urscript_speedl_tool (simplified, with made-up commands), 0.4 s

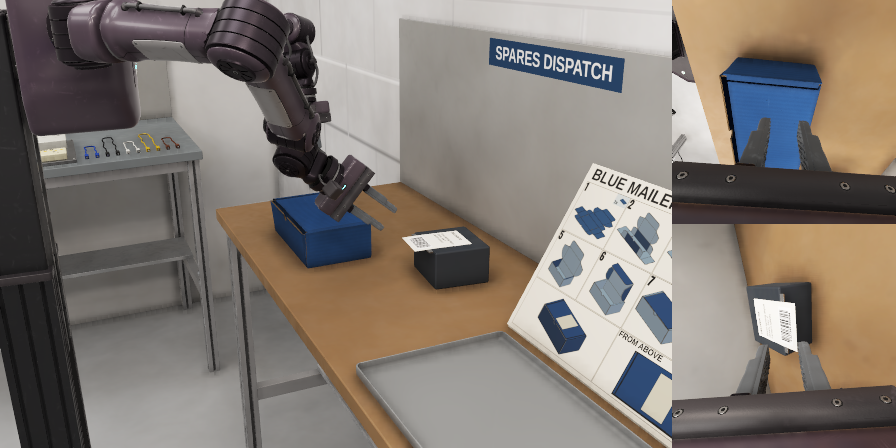R 73 458 1309, 75 64 18, -62 77 -16, 30. L -75 427 1643, 9 97 -24, 94 0 35, 28. Base. Camera 1447, -1 34 94, 100 3 0

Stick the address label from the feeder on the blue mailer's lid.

right: speedl(in_tool([-0.001, 0.029, 0.137, -0.01, 0.01, 0.03]), a=5)
right: rq_move(186)
left: speedl(in_tool([0.000, 0.002, 0.001, 0.00, 0.00, 0.00]), a=5)
left: rq_move(189)
set_base([0.000, 0.000, 0.000])
